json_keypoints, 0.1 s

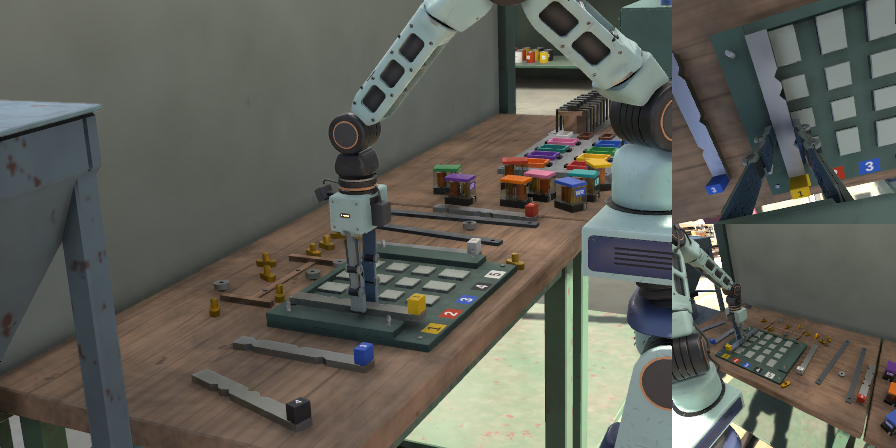R 450 228 936, 0 0 -100, 0 -100 0, 29. Base. Camera -335 1634 1539, 49 -83 -28, -87 -49 -6
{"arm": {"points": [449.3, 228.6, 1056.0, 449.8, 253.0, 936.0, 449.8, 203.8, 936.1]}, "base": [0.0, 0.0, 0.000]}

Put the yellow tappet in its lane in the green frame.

{"arm": {"points": [449.1, 228.6, 1053.0, 449.8, 238.4, 933.0, 449.8, 218.4, 933.1]}}
